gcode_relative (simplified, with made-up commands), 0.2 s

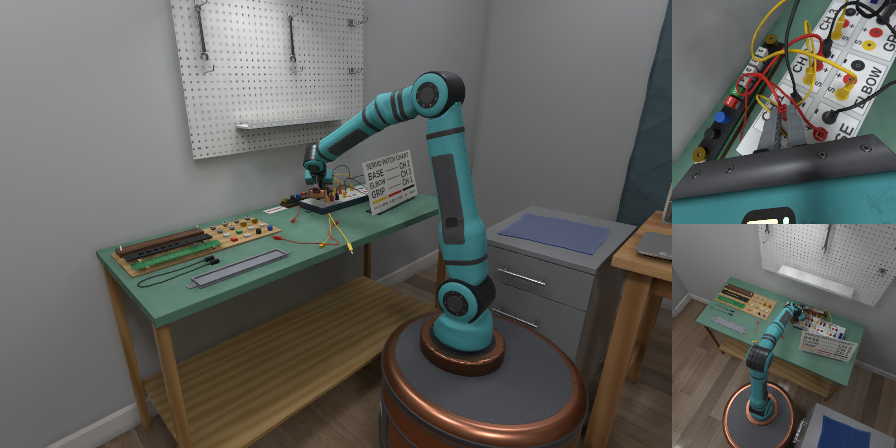R 797 -80 824, 44 -53 -72, -77 -64 0, 10. Base. Camera -418 1000 1252, 68 -65 -34, -70 -72 -2

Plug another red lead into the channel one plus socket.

G91 G1 X1.5 Y-0.6 Z-1.2 A0.4 B0.4 C0.0 S0.0
